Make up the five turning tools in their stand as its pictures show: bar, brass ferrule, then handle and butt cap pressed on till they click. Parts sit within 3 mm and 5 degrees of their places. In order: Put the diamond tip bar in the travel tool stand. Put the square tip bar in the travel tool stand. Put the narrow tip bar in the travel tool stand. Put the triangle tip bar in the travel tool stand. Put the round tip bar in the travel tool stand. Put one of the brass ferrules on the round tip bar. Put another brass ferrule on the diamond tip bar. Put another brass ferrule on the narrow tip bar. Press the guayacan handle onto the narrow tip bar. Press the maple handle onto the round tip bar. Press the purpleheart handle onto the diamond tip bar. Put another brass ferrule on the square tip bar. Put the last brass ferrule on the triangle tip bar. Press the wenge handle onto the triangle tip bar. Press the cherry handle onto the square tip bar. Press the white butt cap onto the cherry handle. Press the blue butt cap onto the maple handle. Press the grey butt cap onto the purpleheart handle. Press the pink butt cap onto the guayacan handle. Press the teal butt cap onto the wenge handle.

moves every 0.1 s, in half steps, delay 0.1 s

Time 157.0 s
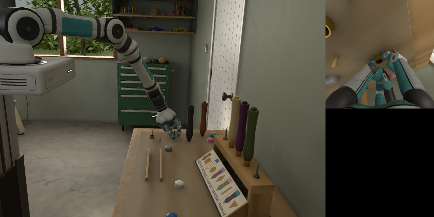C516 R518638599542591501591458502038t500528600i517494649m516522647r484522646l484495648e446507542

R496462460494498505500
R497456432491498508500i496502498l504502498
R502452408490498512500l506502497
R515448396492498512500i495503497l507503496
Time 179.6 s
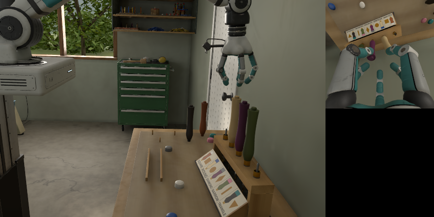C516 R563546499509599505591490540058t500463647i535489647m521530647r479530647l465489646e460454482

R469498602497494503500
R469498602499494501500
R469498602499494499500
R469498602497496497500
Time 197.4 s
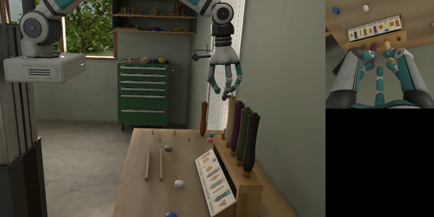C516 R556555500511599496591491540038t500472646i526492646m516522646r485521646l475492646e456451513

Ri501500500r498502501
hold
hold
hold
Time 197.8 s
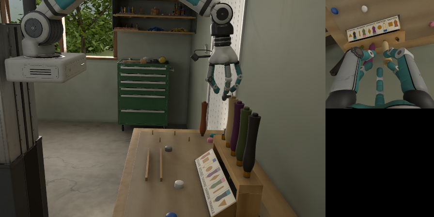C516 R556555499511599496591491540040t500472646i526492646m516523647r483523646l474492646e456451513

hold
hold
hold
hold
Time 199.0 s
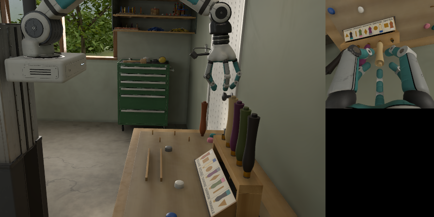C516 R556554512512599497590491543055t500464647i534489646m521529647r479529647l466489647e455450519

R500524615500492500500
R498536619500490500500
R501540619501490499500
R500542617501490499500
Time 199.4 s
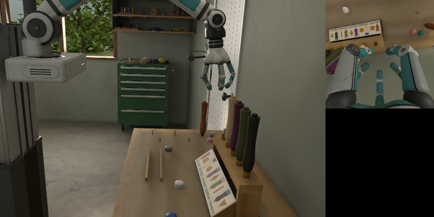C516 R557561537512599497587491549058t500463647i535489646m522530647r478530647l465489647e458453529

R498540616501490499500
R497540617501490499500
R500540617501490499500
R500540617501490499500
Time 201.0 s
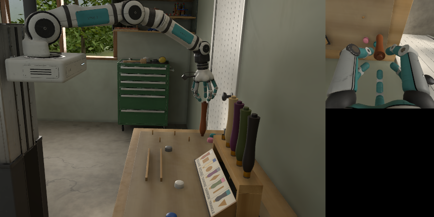C516 R557590611514599501575488565058t500463647i535489646m522530647r478530647l465489647e465490564

hold
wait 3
R497496494
hold
hold
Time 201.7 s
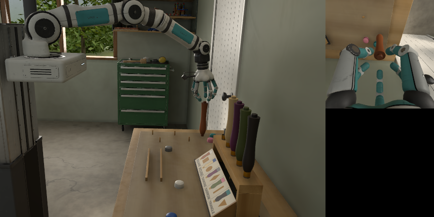C516 R558589611514599501575488565058t500463647i535489646m522530647r478530647l465489647e465490564

hold
R499510496t500503500i497501500m498497500r502497500l503501500
R500522497500498500500t500507500i494502500m496494500r504494500l507502500
R500534497t500510500i491503500m494492500r506492500l510503500
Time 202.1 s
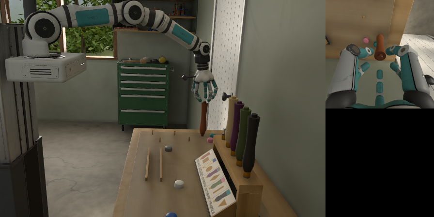C516 R558592610514599501574489566052t500466647i533489646m520528647r480528647l467489647e465492564

R497538497500500500500t500511500i489503500m493491500r507491500l511504500
R497536497t500506500i494502500m497496500r503496500l505502500
R497530497t500508497i489504496m493490495r507490495l511504495
R497520497t500501500i499500500m499499500r501499500l502500500
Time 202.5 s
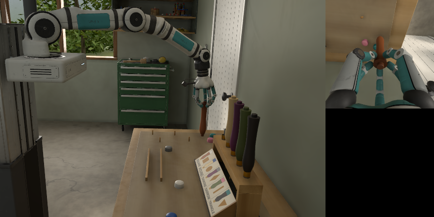C516 R558600610514599501575489566032t500476646i523493646m514520646r486519646l477493646e466498564

R497512497i497501501m498497501l503501501
Rt500508497i489504495m493491495r507490495l511504495
Rt500519489i474509483m484478483r516478483l526509483
Rt500525484i467511474m480472474r520472475l533511474
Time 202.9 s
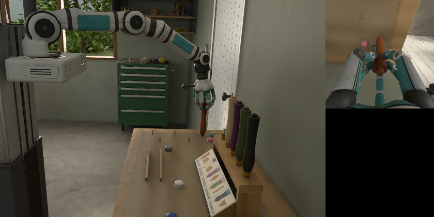C516 R558602610514599501575489566025t500479645i520494645m512517645r488517645l480494645e466500564

Rt500522486i471510478m482475478r518475478l530510477
Ri471509478l530509477
Rt500522486i469510477m481474477r519473477l532509476
Rt500523485i468510476m481473476r519472476l533510475
Rm480473475r520472475l533510474
Ri468510475
R497492497
R497482497
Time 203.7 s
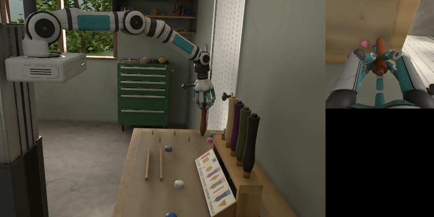C516 R558602610514599501575489566025t500480645i519494644m512516645r488517645l480494645e466500564

R497466497
R497448497
R498430489500502500500
R500416473500506500500
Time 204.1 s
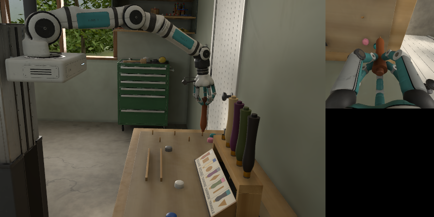C516 R558592610514599501575489565025t500480645i519494645m512516645r488517644l480494645e465492564

R502410449500510500500
R504410428500514500500
R506412410500520500500
R508412397500522500500
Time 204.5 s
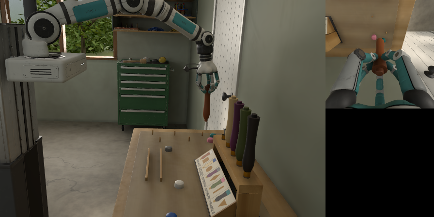C516 R559574596514599500581488557025t500480645i519494645m512516645r488517644l480494645e463474556

R508412391500524500500
R510412390499524501500
R508422391499524501500
R508436391500524500500
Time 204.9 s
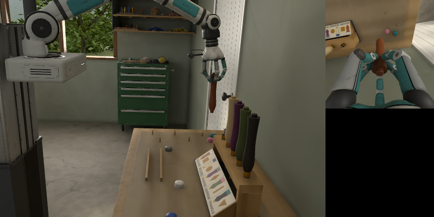C516 R562556573514599497590489542024t500480645i519494645m512516645r488517644l480494645e461462545

R508456391500522500500
R510472390499522501500
R508486391499524501500
R508494391499524499500
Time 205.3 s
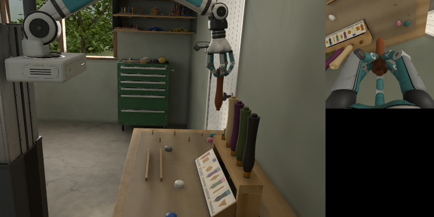C516 R564550550513599495596489526024t500480645i519494644m512516645r488517644l480494645e460457535

R507498393499524499500
R508498397500522500500
R506508412500518500500
R505522432500514500500
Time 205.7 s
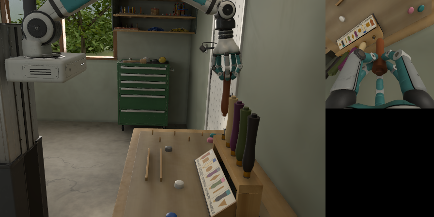C516 R567550528512599493599489510024t500480645i519494644m512516645r488517644l480494645e461458527

R502528458500510500500i468510476m481473476l533509474
R499524479
R499512493
R497504497499500499500
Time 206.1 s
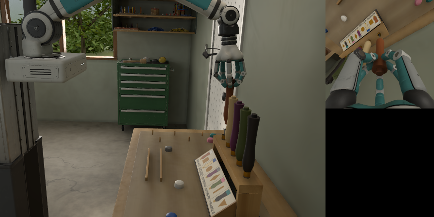C516 R567556523512599493599489506024t500480645i519494645m512516645r488517644l481494645e463460524

hold
hold
hold
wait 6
R493500498500500503500
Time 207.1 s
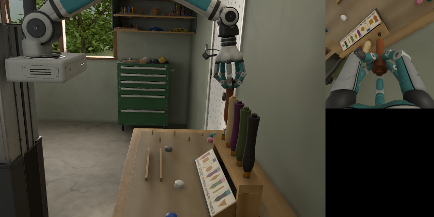C516 R567556523512599492599488506024t500480645i519494645m512516645r488517644l481494645e463460525

R489502497500500506500
R490502498501500504500
hold
Rt500524484r519472475
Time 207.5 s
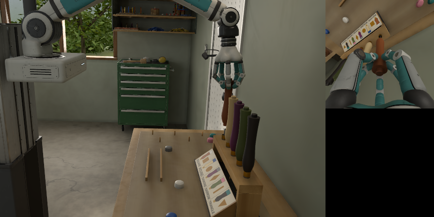C516 R566557523509599493599491506024t500480645i519494645m512516645r488517644l481494645e464461525

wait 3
R497498497
hold
hold
R497504497
R497510497
R497514497
R497514497
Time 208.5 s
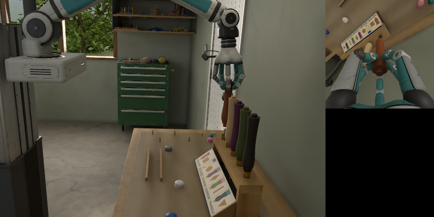C516 R566558523509599493599491506024t500480645i519494645m512516645r488517644l481494645e464462524

R497514497
R497514497
hold
hold
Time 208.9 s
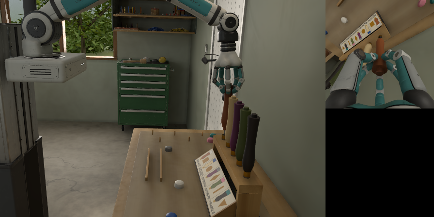C516 R566562523509599493599491506024t500480645i519494645m512516645r488517644l481494645e465463524

hold
hold
R499510499
R499524499
R496530498
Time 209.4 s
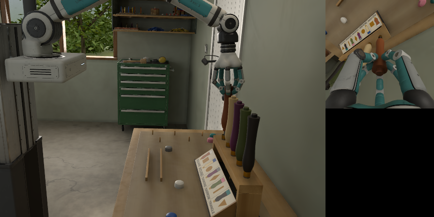C516 R566564523509599493599491506024t500480645i519494645m512516645r488517644l481494645e466464524

R496524498
R496520498
R497520497
R497522497
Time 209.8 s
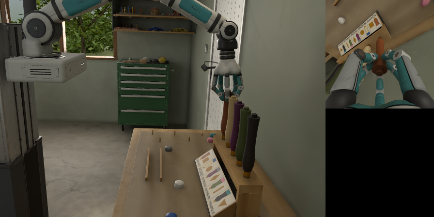C516 R566569523509599493599491506024t500480645i519494645m512516645r488517644l481494645e467466525

R497526497
R496532498
R496538498
R494540497
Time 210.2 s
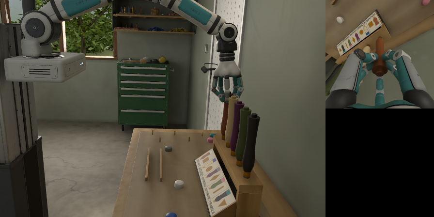C516 R567570523511599493599490506024t500480644i519494644m512516644r488517644l481494644e467467525

hold
hold
R494514497
R494492497
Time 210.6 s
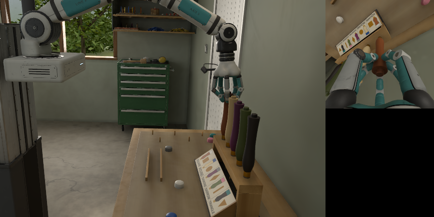C516 R566570523510599493599490506024t500480644i519494644m511516644r488517644l481494644e467467525

R497476497
R497462497i468510475m481473475r520473476l532510475
R494460497
R493472498
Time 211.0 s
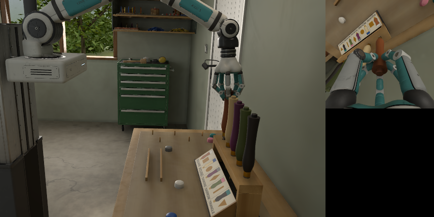C516 R566565523509599493599491506024t500480644i519494644m512516644r488517644l481494644e465464524

R496484498
hold
hold
hold
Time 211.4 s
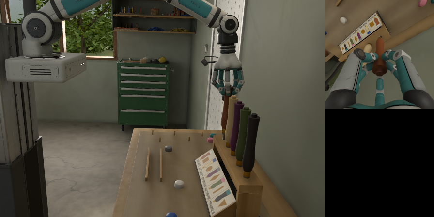C516 R566563523509599493599491506024t500480644i519494644m512516644r488517644l481494644e465463524

hold
hold
R497510497
R497524497
R497528497
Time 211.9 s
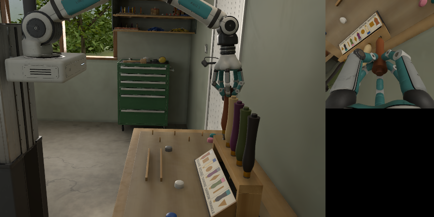C516 R566566523509599493599491506024t500480644i519494644m512516644r488517644l481494644e466464524

R499520499
R496514498
R496508498
hold
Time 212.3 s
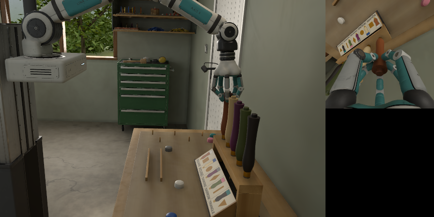C516 R566570523509599493599491506024t500480644i519494644m512516644r488517644l481494644e467466524

hold
R497500497t500518489i475509482m484479483r515478483l526508482
Rt500507496i490503495m494492495r506492495l510503495
Rt500499500i500500501m500499500r500500501l500500501
Ri501500500m501500500r500501500l499500500
hold
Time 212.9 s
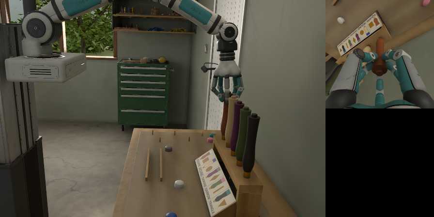C516 R566570523510599493599491506028t500478645i521493645m513518645r487518645l478493646e467466524

Rt500500499i500500499m500500499r500500499l500500499
Rt500497499i502499499m501502499r499501499l498499499
Rt500491500i508497500m505507500r495506500l493497500
Rt500489502i512496501m507510501r493509501l489496501
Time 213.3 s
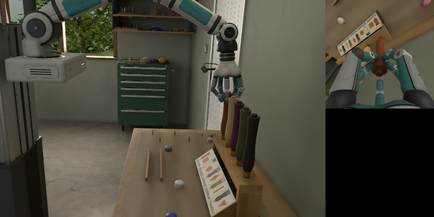C516 R566570522509599493599491506034t500474644i523492644m515520644r486520644l476493645e467466524

Rt500492502i509497502m505508502r494507502l492497502
hold
Rt500499501m501501501
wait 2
R499488499t500498500i502499500m501502500r499502500l498499500
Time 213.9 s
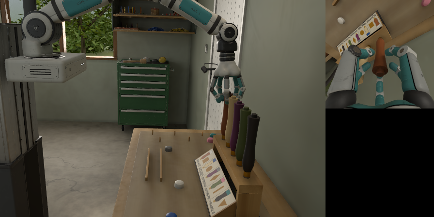C516 R566570523509599493599491506051t500466647i532490646m520527646r480527646l468490646e467466524

R499476499
R496458498r499502500l498499500
R494442497
R486432488
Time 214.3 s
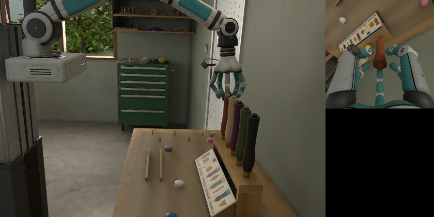C516 R566562523509599493599491506055t500464646i534489646m521529646r479529646l466489647e465463524

R473438479
R449466471501502501500
R426502465
R410542461503502503500
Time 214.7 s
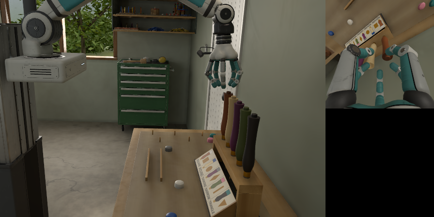C516 R556555517509599493600491505056t500464646i534489646m521529646r479529646l466489647e457452522

R398568461
R394582462503502503500
R395584458503502503500
R404586447503502503500
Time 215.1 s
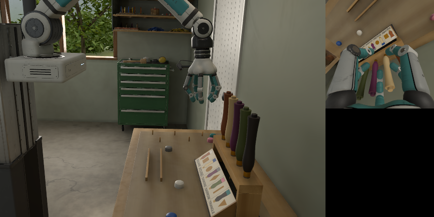C516 R535572509507600495600493503056t500464646i534489646m521529646r479529646l466489647e451445518

R415588432503502503500
R435588415503502503500
R455586408503500503500
R476586416501500504500
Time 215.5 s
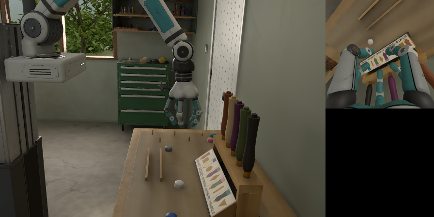C516 R520591492505600497600495502056t500464646i534489646m521529646r479529646l466489647e454450508

R491586432
R496586457
R498584480
R497584494
